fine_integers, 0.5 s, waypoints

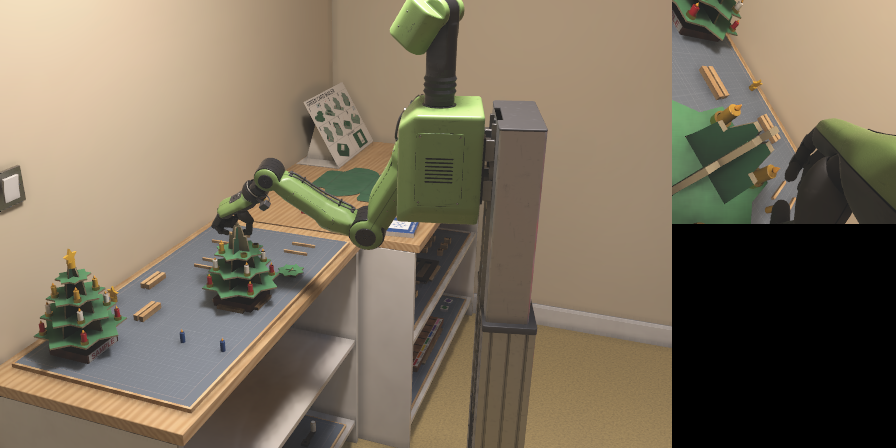R 579 -265 166, 5 -29 -95, 100 7 3, 12, tips 18 27 106, 18 66 108, 6 43 74, -10 40 66. Base. Camera 46 1506 949, 13 -91 -38, -99 -14 -1
57919,-26468,16570,19730,21125,-2674,1241,1774,2723,10602,1758,6604,10782,624,4325,7402,-984,4008,6593,0,0,0

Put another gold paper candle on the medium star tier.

57174,-39776,5646,19991,19527,-4528,1241,1767,2755,10681,1755,6601,10780,623,4333,7425,-984,4013,6582,2,0,-1
